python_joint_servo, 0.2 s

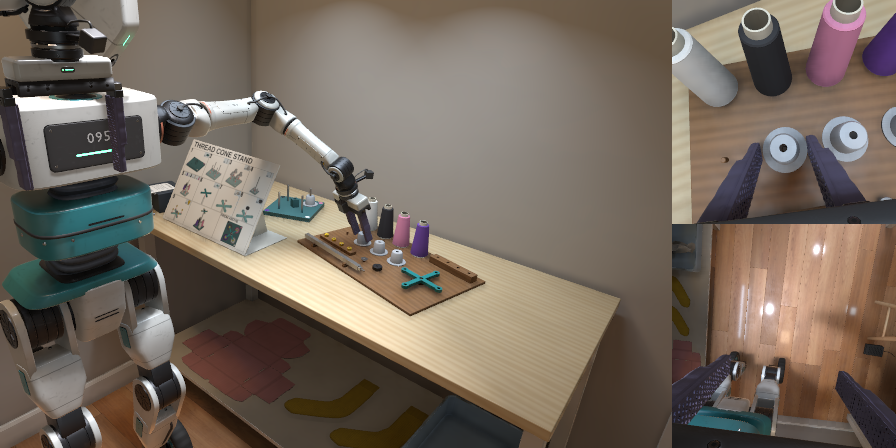R joints 151 28 -122 87 -39 97 -133, 410 -162 458, 0 0 -100, 0 -100 0, 128. L joints 51 95 -84 80 -108 49 -105, 313 751 43, 10 40 -91, 97 -25 0, 54. Torso joints 398. Base. Camera 1166 -471 701, -57 72 -39, 77 64 6
right.servo_j([2.629, 0.481, -2.130, 1.513, -0.687, 1.696, -2.323])
right.gripper.move(0.128)
left.servo_j([0.898, 1.662, -1.460, 1.404, -1.889, 0.860, -1.831])
left.gripper.move(0.054)
torso.move(0.398)
base.move(0.000, 0.000, 0.000)

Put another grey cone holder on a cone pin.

left.servo_j([0.891, 1.653, -1.466, 1.398, -1.894, 0.847, -1.821])
